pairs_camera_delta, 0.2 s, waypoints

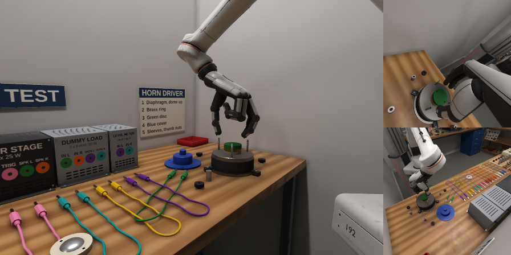R 132 10 699, -2 99 14, 94 6 -33, 66, tips 22 23 177, 33 110 178, 9 110 178, -14 57 94, -31 56 85. Base. Camera 1038, 0 -99 -14

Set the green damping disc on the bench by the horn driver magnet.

position x=+4 y=+26 z=+1 rotation rx=-0.3 ry=+0.4 rz=-0.9 grip=+1 thumb thumb_x=+0 thumb_y=+0 thumb_z=+0 index index_x=+0 index_y=+0 index_z=+0 middle middle_x=+0 middle_y=+0 middle_z=+0 ring ring_x=+0 ring_y=+0 ring_z=+0 little little_x=+0 little_y=+0 little_z=+0 | base forward=+0 left=+0 turn_left=+0.0
